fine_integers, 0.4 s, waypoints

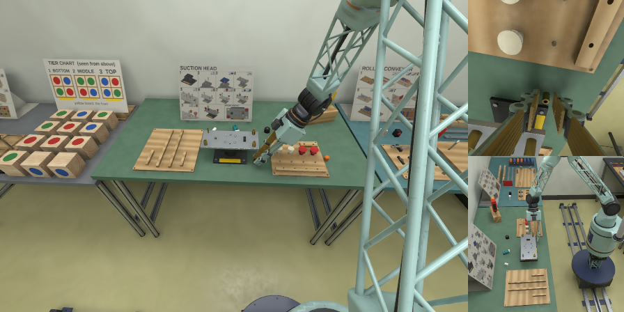R 676 130 28, -3 50 -87, -100 -5 0, 29. Camera 60 214 673, 69 3 -72, 5 -100 0
67603,12952,2807,-19827,18876,5320,2923

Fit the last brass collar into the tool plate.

67563,13765,2345,-19818,18849,5335,2921
